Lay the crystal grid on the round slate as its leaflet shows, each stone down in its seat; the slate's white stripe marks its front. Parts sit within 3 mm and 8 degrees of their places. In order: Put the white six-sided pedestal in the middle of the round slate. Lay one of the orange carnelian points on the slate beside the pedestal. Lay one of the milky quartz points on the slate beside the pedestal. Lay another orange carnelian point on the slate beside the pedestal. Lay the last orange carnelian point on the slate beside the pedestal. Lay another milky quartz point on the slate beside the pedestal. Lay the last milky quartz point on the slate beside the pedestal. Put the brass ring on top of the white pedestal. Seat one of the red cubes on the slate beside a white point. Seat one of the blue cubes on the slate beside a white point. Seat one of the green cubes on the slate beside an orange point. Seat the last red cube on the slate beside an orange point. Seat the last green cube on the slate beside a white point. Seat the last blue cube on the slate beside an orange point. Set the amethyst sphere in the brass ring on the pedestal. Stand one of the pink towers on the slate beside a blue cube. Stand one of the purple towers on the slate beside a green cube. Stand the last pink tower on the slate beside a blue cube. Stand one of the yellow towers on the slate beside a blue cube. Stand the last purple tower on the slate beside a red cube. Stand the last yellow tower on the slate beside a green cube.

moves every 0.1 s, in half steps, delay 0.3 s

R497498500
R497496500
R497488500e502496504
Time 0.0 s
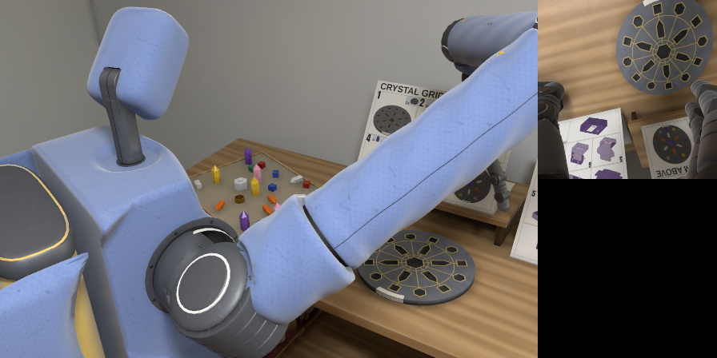C529 R600677541499600501444499583152t500408677i515590678m485590678e590563434

R497478500e502484504
R496468499e503474502
R496462499e503468502
R497452500e502462504
R497444500e500458503
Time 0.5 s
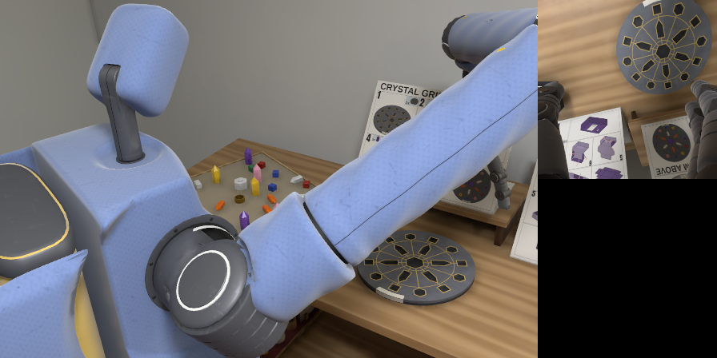C529 R600675541499600501444499583152t500408677i515590678m485590678e590560434

R496444502e500458503
R497448500e500460503
R497452500e502462504
R497454500e502462504
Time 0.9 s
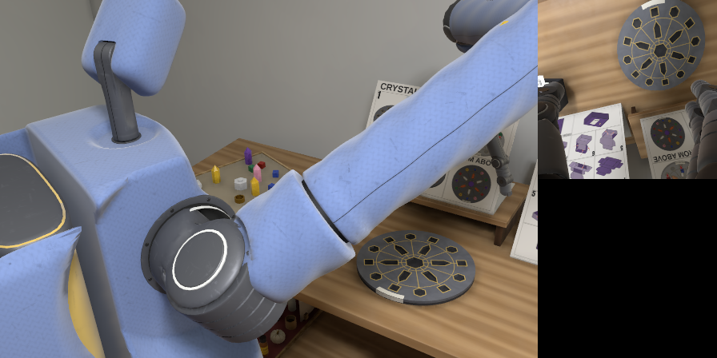C529 R600666541499600501444499583152t500408677i515590678m485590678e590551433

R496458499e502464504
R496460499e502466504
R497460500e503466502
R496456502e502464504
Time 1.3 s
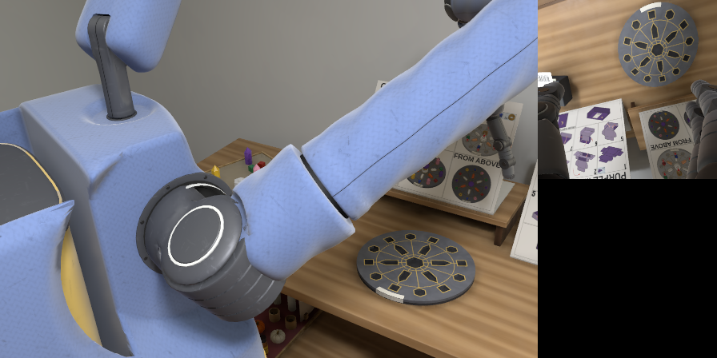C529 R600656541499600501444499583152t500408677i515590678m485590678e590542433

R496456502e502464504
R497458500e502466504
R497458500e503466502
R496456499e503464502
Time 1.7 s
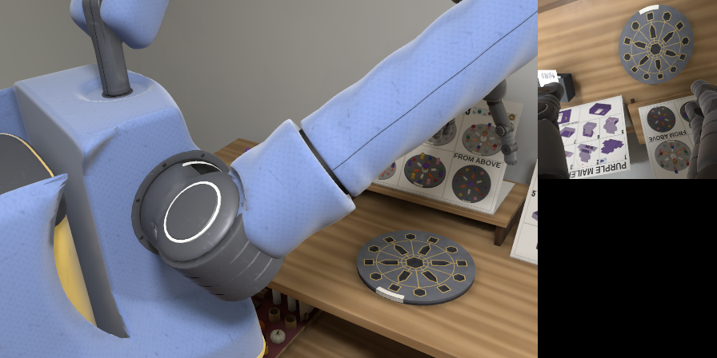C529 R600648541499600501444499583152t500408677i515590678m485590678e590533433

R496452499e503462502
R497456500e502464504
R496458502e502466504
R496460502e502466504
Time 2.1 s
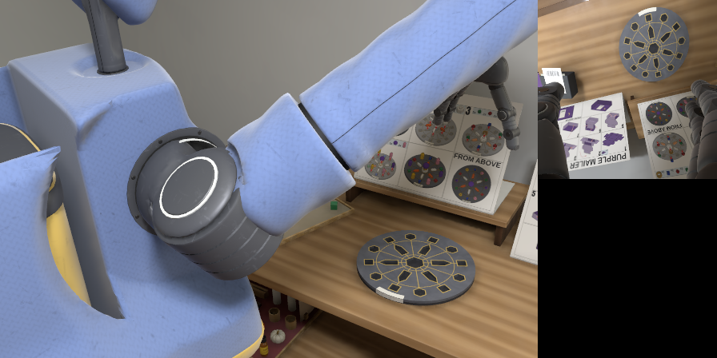C529 R600639541499600501444499583152t500408677i515590678m485590678e590525433

R496458499e502466504
R496460499e503466502
R497458500e503466502
R497456500e502464504
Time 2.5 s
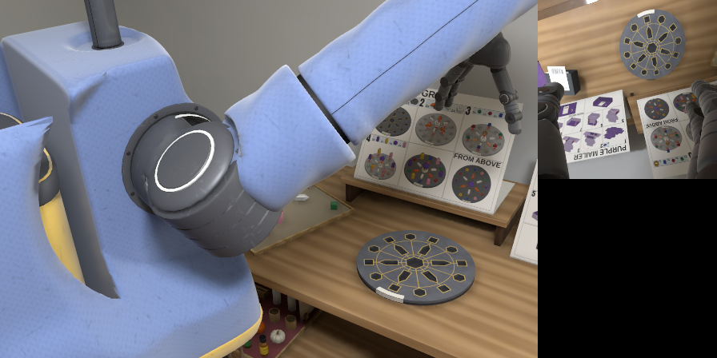C529 R600630541499600501444499583152t500408677i515590678m485590678e590516433

R496456502e502464504
R494456501e504464505
R494462501e505466504
R497470500e506470505
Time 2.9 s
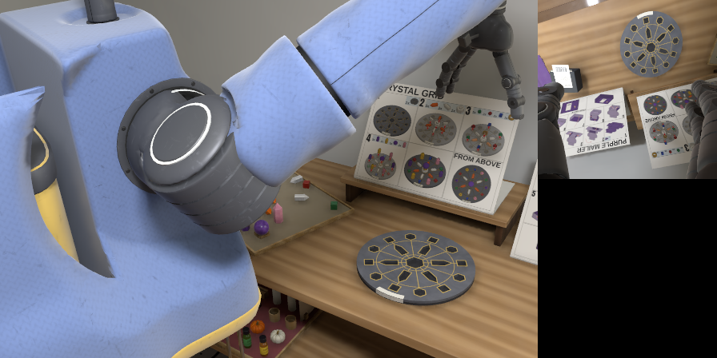C529 R600622541499600501444499583152t500408677i515590678m485590678e590508433

R497478500e504482505
Re502494504
hold
hold
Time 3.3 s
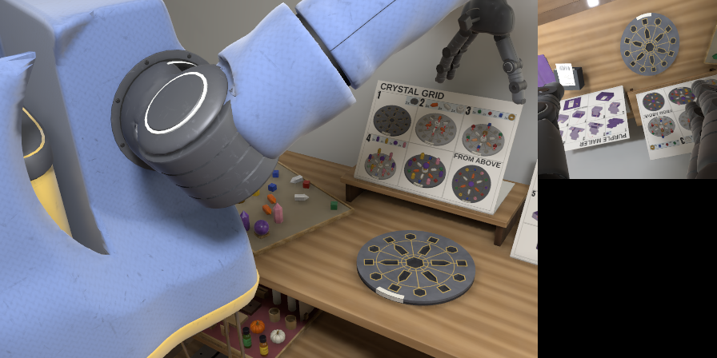C529 R600614541499600501444499583152t500408677i515590678m485590678e590499434

hold
B500501500
B500505501
B500513503
B499522505
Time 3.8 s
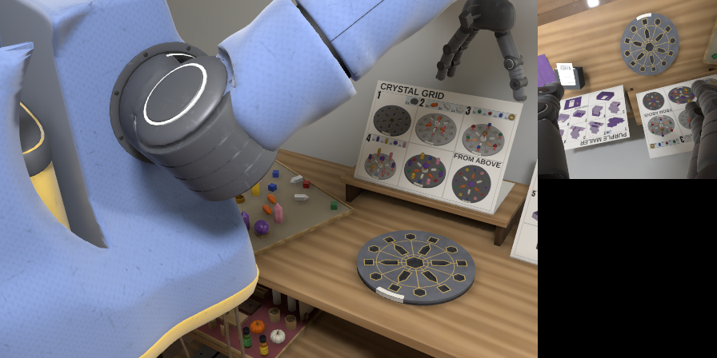C529 R600613541499600501444499583152t500408677i515590678m485590678e590498434

B499530507
B499538510
B498546511
B498552512
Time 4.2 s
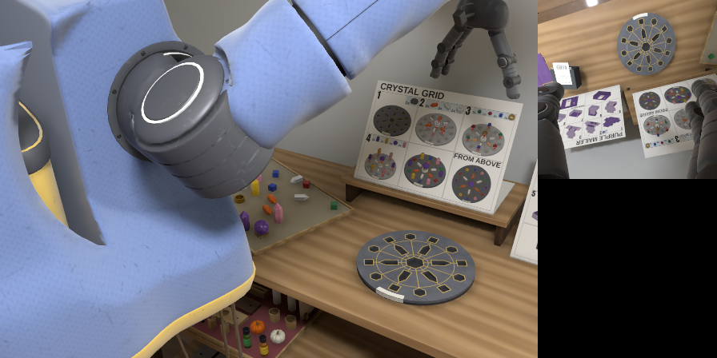C529 R597613546499600501443498582152t500408677i515590678m485590678e587498440

B498558514
B498563516
B497567516
B497570517
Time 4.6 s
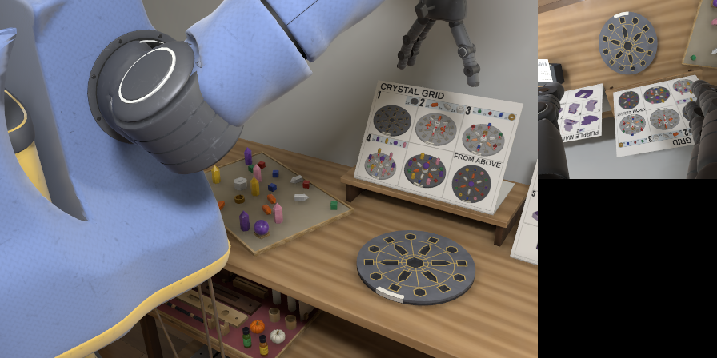C529 R582613567499600501440499580152t500408677i515590678m485590678e576498460

B497572517
B497573517
B497573518
B497571518
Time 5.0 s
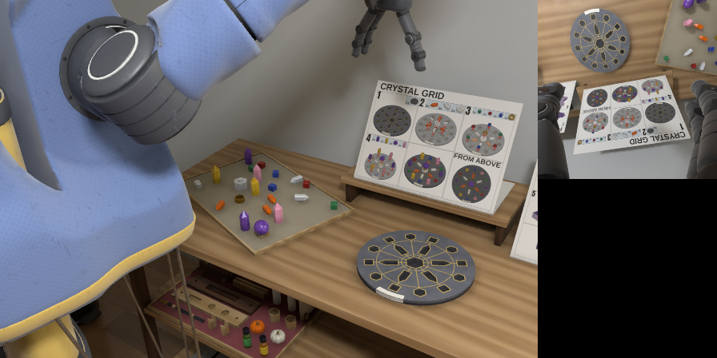C529 R559613596499600501437499577152t500408677i515590678m485590678e558498489

B497568517
B497566516
B498562515
B498556513
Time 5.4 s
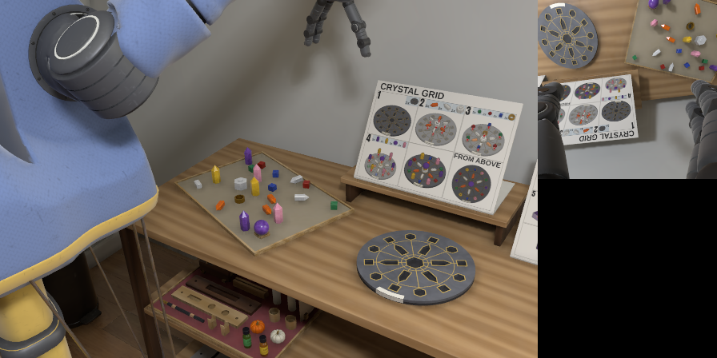C529 R532613628499600501433499574152t500408677i515590678m485590678e537498520

B498549512
B498543510
B499536508
B499528507
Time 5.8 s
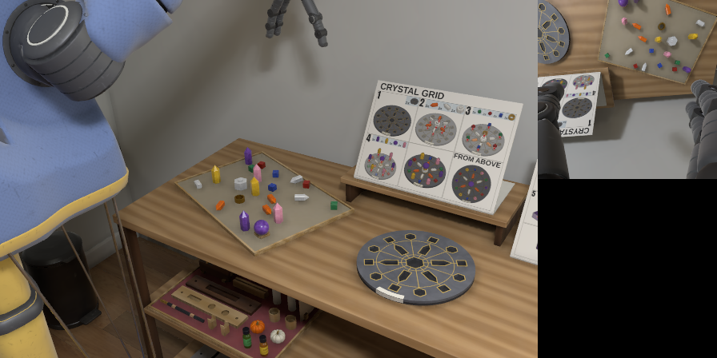C529 R508613653499600501430499571152t500408677i515590678m485590678e518498545

B500519505
B500510503
hold
hold
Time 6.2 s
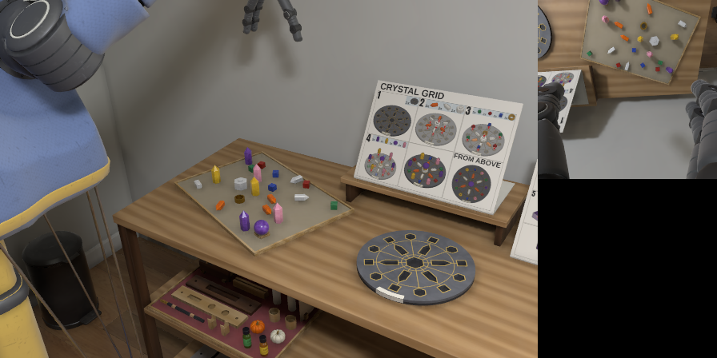C529 R493613667499600501428499569152t500408677i515590678m485590678e506498560

hold
hold
hold
hold
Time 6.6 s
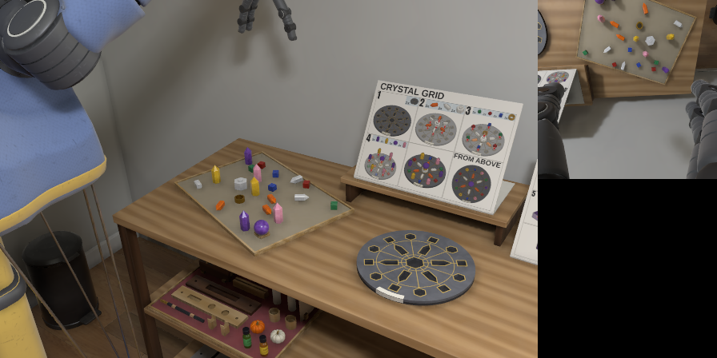C529 R491613670499600501427499569152t500408677i515590678m485590678e504498563

hold
hold
hold
R494488498t500508500i500492500m500492500
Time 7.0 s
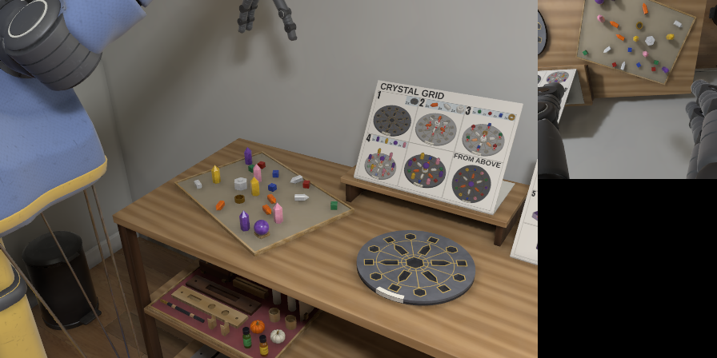C529 R491613670499600501427499569152t500408677i515590678m485590678e504498563

R487480500t500512500i500488500m500488500
R470480500500492500500t500511500i500489500m500489500
R454488498498484499500t500509499i500490499m500490499
R444512498498476499500t500507499i500489499m500489499
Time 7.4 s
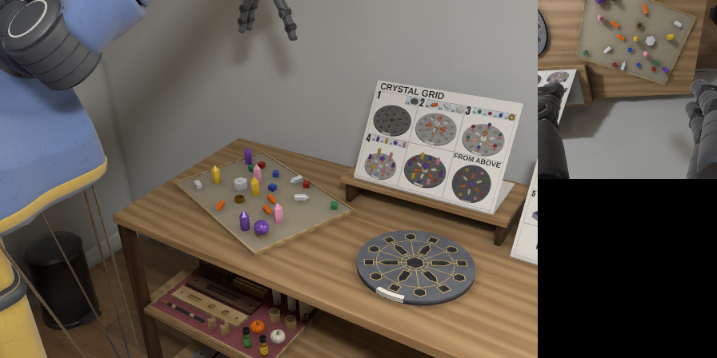C529 R491613670499600501427499569152t500410677i515588679m485588678e504498563

R443542500498470499500t500506500i500489500m500489500
R449574505500466500500t500506500i500488500m500488500e501528533
R457592508500466500500t500507500i500488500m500488500e504538538
R462604507500470500500t500508500i500488500m500488500e508552543
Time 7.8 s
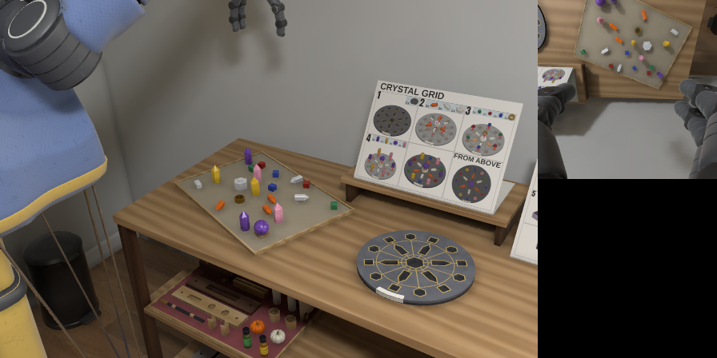C529 R483611669500600500421500561126t500424677i515572678m485572678e502496564

R468606506500476500500t500508500i500488500m500488500e512558541
R474608505502480501500t500509500i500488500m500488500e512562541
R475606507502480501500t500509500i500488500m500488500e511566543
R476608505503482500500t500509500i500488500m500488500e508568543
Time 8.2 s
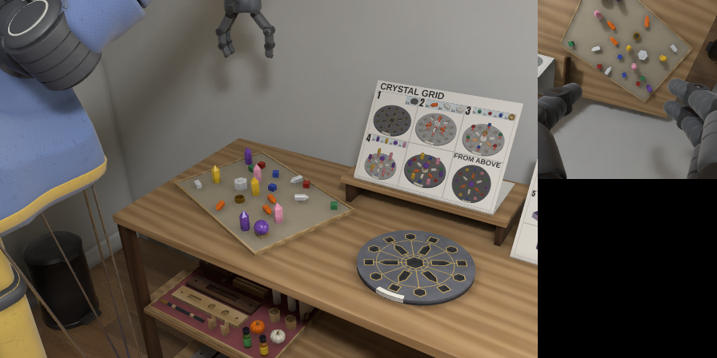C529 R474630671500600500408500540104t500432677i515558678m485558678e501503573

R475608507503484500500t500509500i500489500m500489500e505570544
R477608508501484498500t500510500i500495500m500495500e502570544
R480608507500486500500t500511500i500496500m500496500e500574544
R477608508502486501500t500512500e499576542
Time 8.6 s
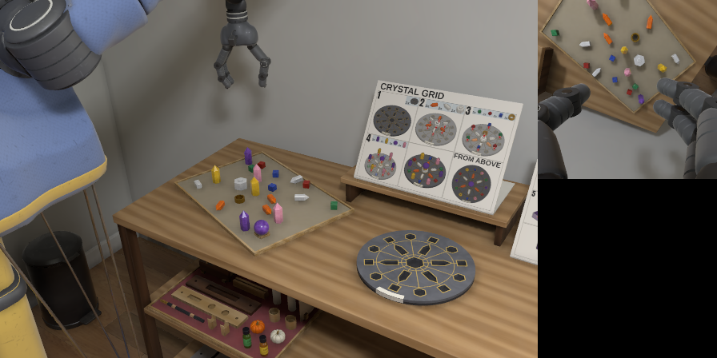C529 R469654672500600499404500526079t500443677i515544678m485544678e503515582

R478608506503486500500t500502500e498578540
R480606507503486500500t500508499i500491499m500491499e492576541
R477608508501486498500t500501500i500499500m500499500e494586538
R477608508501486498500t500511498i500494499m500494499e505612526
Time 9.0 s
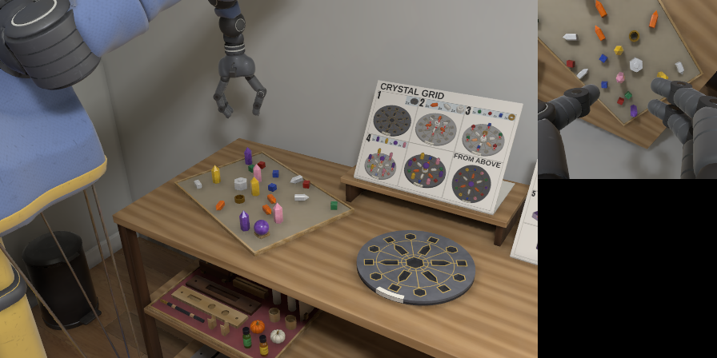C529 R465678674499600499401500515060t500455677i515538678m485538678e502530592

R478608509503488500500t500502500i500504500m500504500
R482604507503492500500i500503500m500503500
R484594505e495592516
R488578503501498498500e504594505
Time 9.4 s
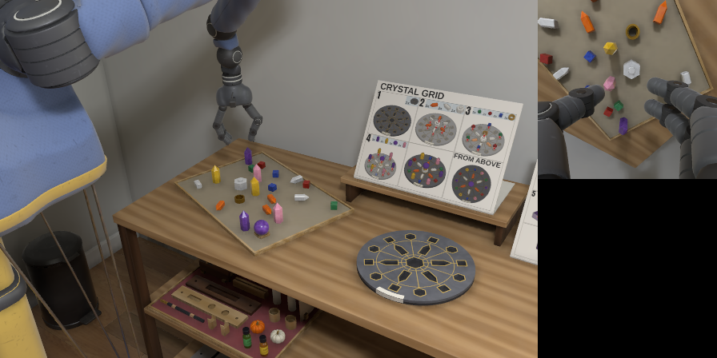C529 R461701676500600499400500505050t500461676i515533678m485533678e501548599

R493562502
R496542499
R496522499
R497508500
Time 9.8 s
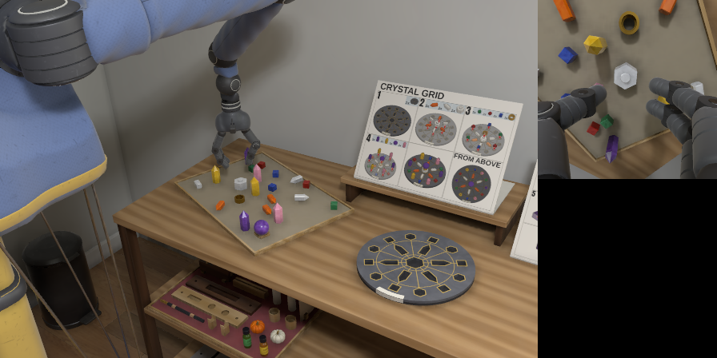C529 R458721678500600500400500501051t500462676i515536678m485536678e501568603

hold
R497498500
hold
hold
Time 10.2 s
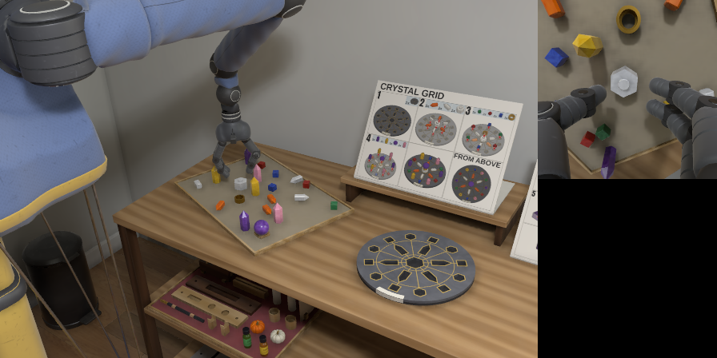C529 R458728677500600500400500501051t500462676i515536678m485536678e500574603

hold
R497496500
R494494501
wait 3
R501502498
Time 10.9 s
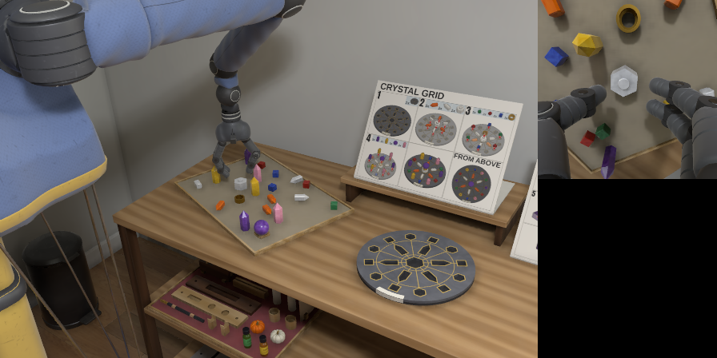C529 R458728678500600500400500501051t500462676i515536678m485536678e500574603

R504510495
R505516494499500502500
R505518494
R504520495
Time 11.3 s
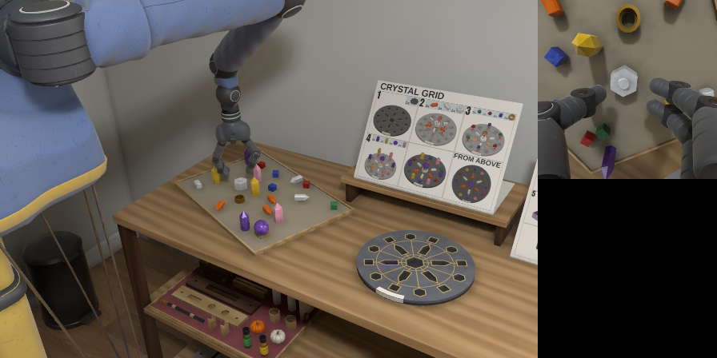C529 R458728678500600500400500501051t500462676i515536678m485536678e500574603

R500522497
R497522500
R497518500
R497516500
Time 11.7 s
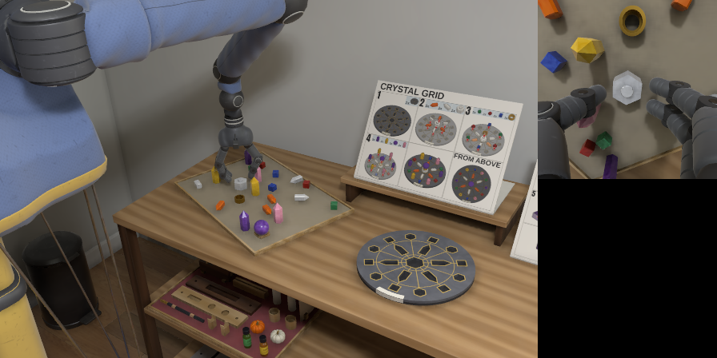C529 R459733676499600500400499501051t500462676i515536678m485536678e501577603

R496512499
R496506499
hold
hold
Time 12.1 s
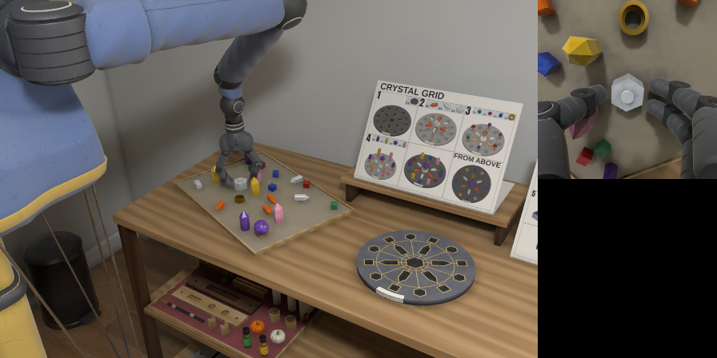C529 R459737677499600500400499501051t500462676i515536678m485536678e500581603

Rt500504500i500496500m500496500
hold
Rt500504500i500496500m500496500
Rt500504500i500496500m500496500
Rt500504500i500496500m500496500
Rt500504500i500496500m500496500
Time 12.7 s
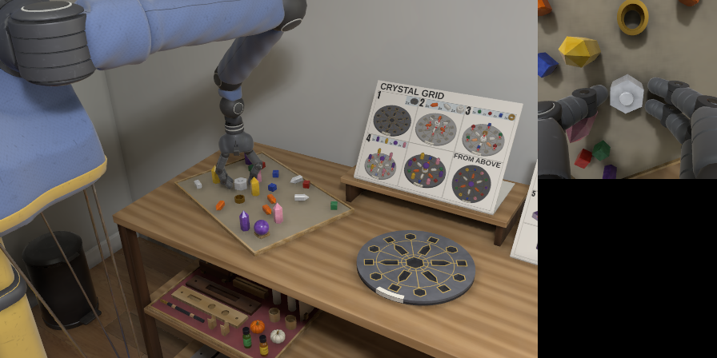C529 R459738677499600500400499501046t500465676i515534678m485534678e500582603

Rt500499500i500496500m500496500
Ri500496500m500496500
Rt500501500i500500501m500499500
Rt500508499i500499500m500498500
Rt500512497i500495498m500496498
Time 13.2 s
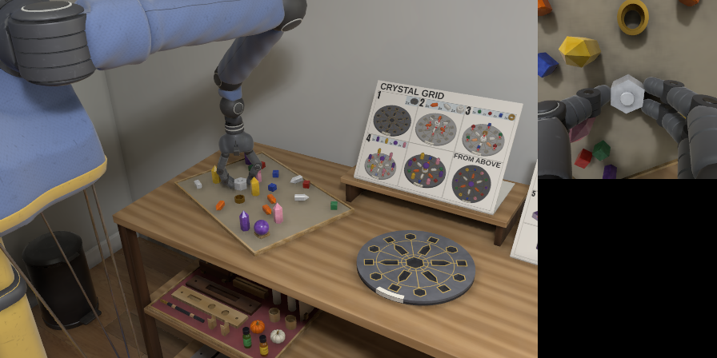C529 R459738677499600500400499501038t500469676i515529678m485529678e500582603

Rt500512497i500493498m500494498
Rt500511497i500491498m500491498
Ri500491498
hold
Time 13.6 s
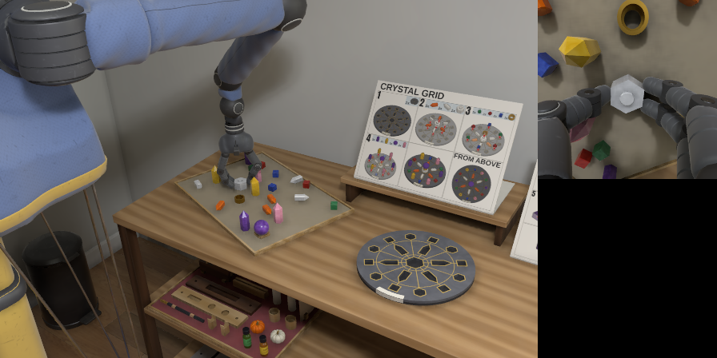C529 R459738677499600500400499501035t500470676i515528678m485528678e500582603

hold
R498488499
R498478499e500482500
R500458497
R503442492
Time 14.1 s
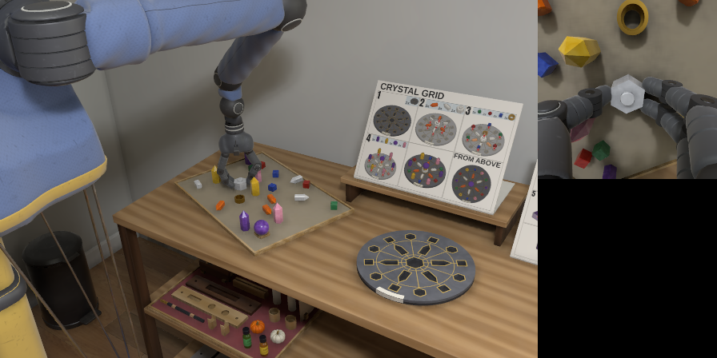C529 R459738677499600500400499501034t500471676i515527678m485528678e500582603

R514426478500504500500
R526414465500508500500
R538416449498512499500e542440446
R549426437498518499500e545446436
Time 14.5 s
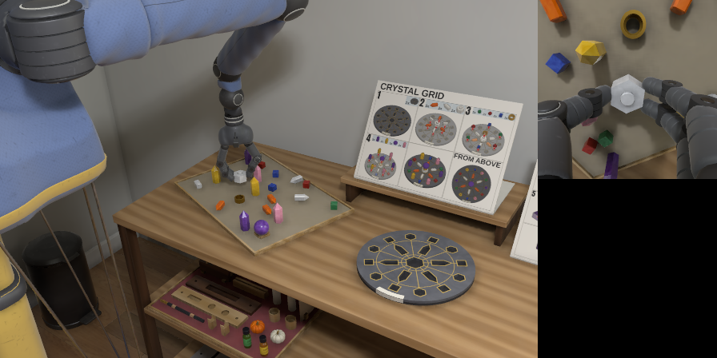C529 R460729675500600500400500501034t500471676i515527678m485528678e501575602

R559444430498522499500e554460420
R567456425497524500500e553470415
R571468423497524500500e551476411
R573482422497524500500e550496405
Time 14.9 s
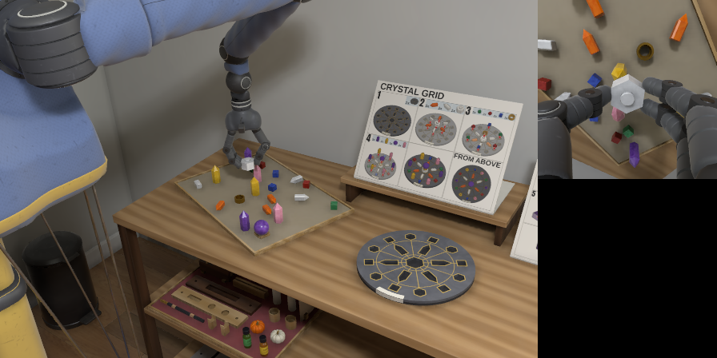C529 R469713664501600501401500512034t500471676i515527678m485528678e511563590

R575486426500524500500e554522393
R576492424500524500500e548530394
R577498423498524499500
R576500424498524499500
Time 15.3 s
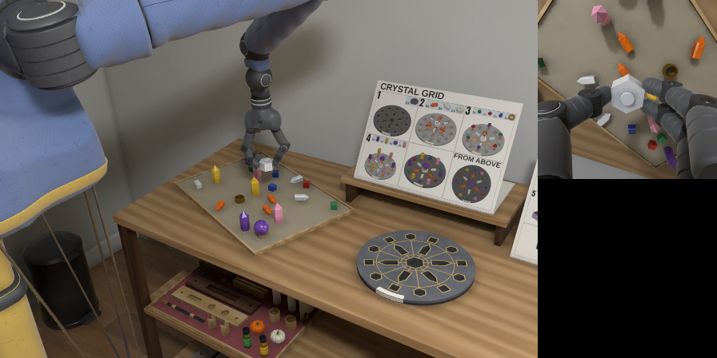C529 R485707648500600500404500529034t500471676i515527678m485528678e522558570

R575500426498524499500e532532397
R576500424500524500500e528534391
R577502423500524500500
R576502424498524499500
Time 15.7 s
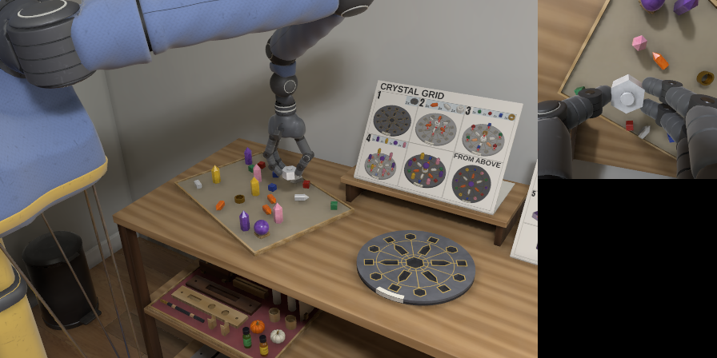C529 R502707631500600500411500546034t500471676i515527678m485528678e531561548

R574500423498526499500
R574500423498526499500e509504414
R575500421500526497500e506500415
R575500421500526497500e502504420
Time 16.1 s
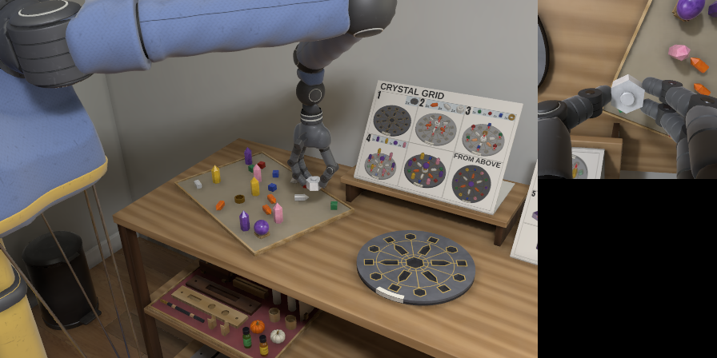C529 R519708615500600500421500561034t500471676i515527678m485528678e536566526

R575504421500526500500e500506423
R574506423500526500500e498508429
R575508426498524499500e498524429
R573516425498522499500
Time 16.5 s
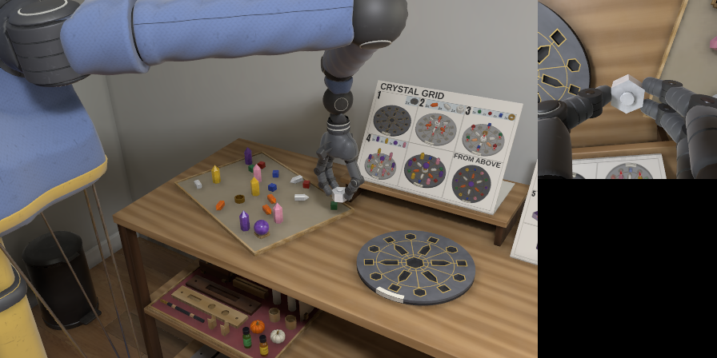C529 R536709598500600500434500575034t500471676i515527678m485528678e537566508

R573522425500520500500
R573524427501520498500
R571532428500518497500
R570540432500516497500
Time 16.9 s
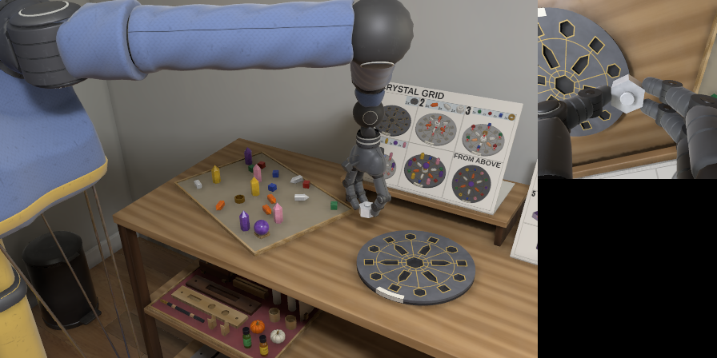C529 R552712582500600499448500585034t500471676i515527678m485528678e536570492

R561548441500510497500
R551550448
R536550462500502500500
R522544477
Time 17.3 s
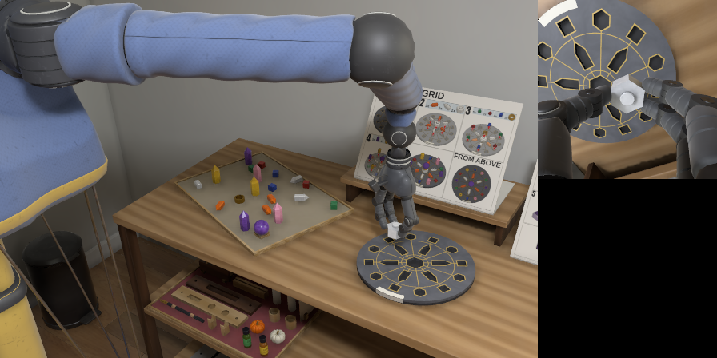C529 R568721567500600499459500591034t500471676i515527678m485528678e534575483

R510532490e501516516
R501518496
R497506500
hold
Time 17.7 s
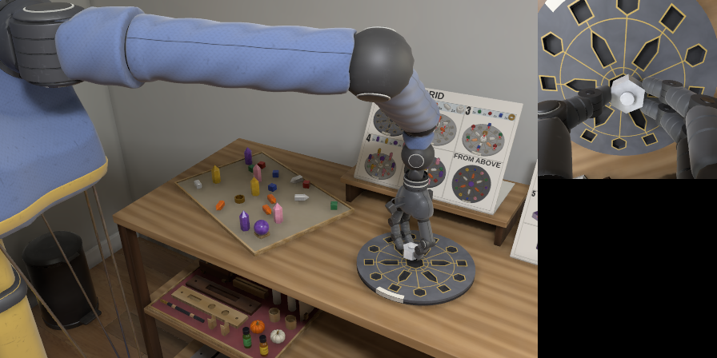C529 R576732560499600499460500592034t500471676i515527678m485528678e534580482

hold
hold
hold
R498496499
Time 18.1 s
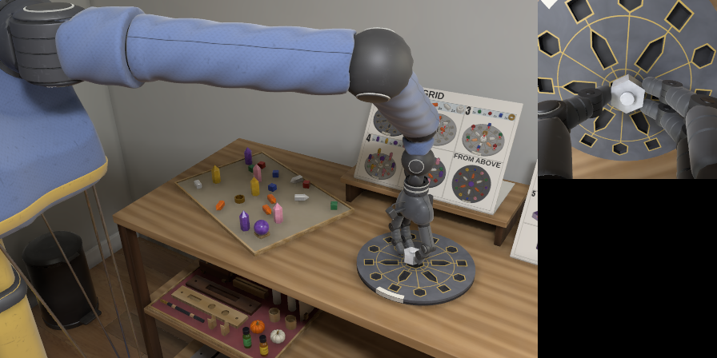C529 R576734559500600499460500592034t500471676i515527678m485528678e534581483

R503496500501500498500
R506498499
R507500498501500498500
R506502499
R503506500
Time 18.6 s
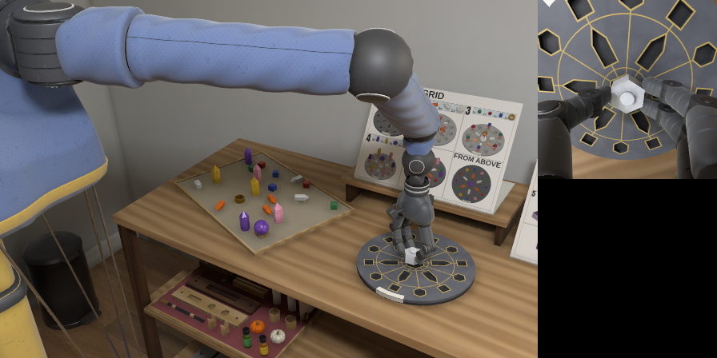C529 R576734559500600500460500592034t500471676i515527678m485528678e534581483

R497506500
R496506499
R496504499
R497504500
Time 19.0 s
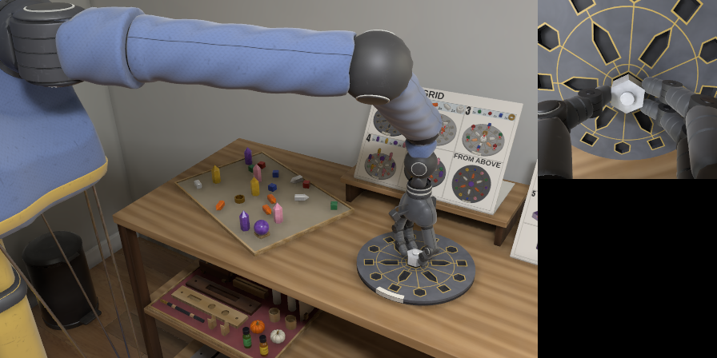C529 R578735559500600500460500592034t500471676i515527678m485528678e534582484

R497500500
R497498500
R497498500
hold
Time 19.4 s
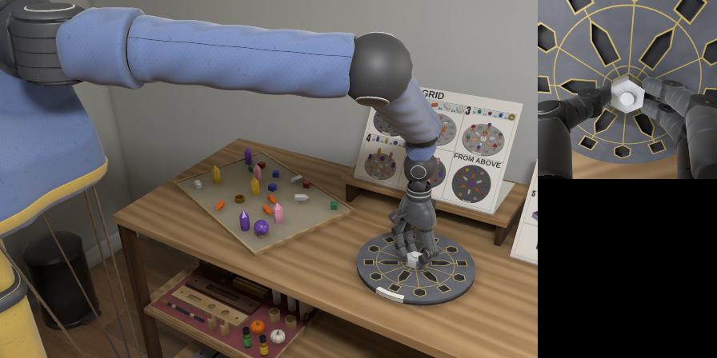C529 R578738559500600500460500592034t500471676i515527678m485528678e534583484

hold
Rt500506498i500496499m500494498
Rt500501500i500499500m500499500
Rt500499500i500501500m500501500
Rt500498500i500503500m500503500
Rt500497500i500504500m500504500
Rt500496500i500507500m500506500
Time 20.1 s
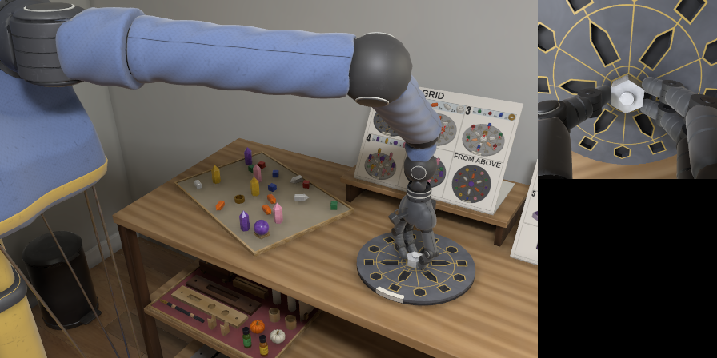C529 R578738559500600500460500592035t500470676i515527678m485528678e534583484

Rt500496500i500507500m500507500
Rt500498500i500507500
Rm500505501
hold
